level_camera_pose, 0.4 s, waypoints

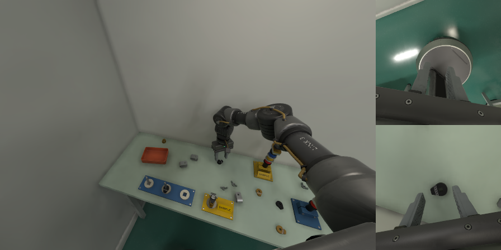R 196 699 487, 5 99 -16, -96 0 -28, 51. L -283 730 0, 0 100 0, 74 0 67, 30. Base. Camera 749, 0 67 74, 100 0 0
R549675372505599484404500472051 L429683250500600500574500567030 B500500500

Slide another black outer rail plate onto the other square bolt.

R549683372505599484404500471011 L429682250
